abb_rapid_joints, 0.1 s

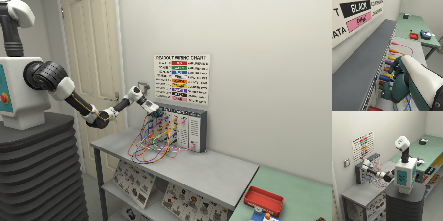R joints 36 2 71 -42 -89 109, 589 -374 189, 46 -13 -88, -28 -96 0, 15, tips 16 26 108, 18 68 108, 6 44 67, -10 43 59, -21 40 53. Torso joints 421. Base. Camera -533 -979 595, 86 42 -28, 43 -90 -2
MoveAbsJ [35.5,1.9,70.5,-41.6,-89.3,109.2], vmax, fine, tool0;
g_MoveTo 14.9;
Set_thumb [15.7,25.9,107.6];
Set_index [17.5,67.9,108.1];
Set_middle [6.2,43.7,67.3];
Set_ring [-9.7,42.5,58.7];
Set_little [-21.5,40.0,52.8];
Set_torso [420.5];
Set_base [0.0,0.0,0.0];

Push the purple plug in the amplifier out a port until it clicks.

MoveAbsJ [35.1,4.5,73.6,-39.2,-90.8,107.0], vmax, fine, tool0;
g_MoveTo 14.6;
Set_thumb [17.1,26.8,106.4];
Set_index [17.2,67.7,107.7];
Set_middle [6.2,43.9,72.6];
Set_ring [-9.7,39.5,62.6];
Set_little [-21.6,39.3,56.7];
Set_base [0.2,-0.1,0.0];
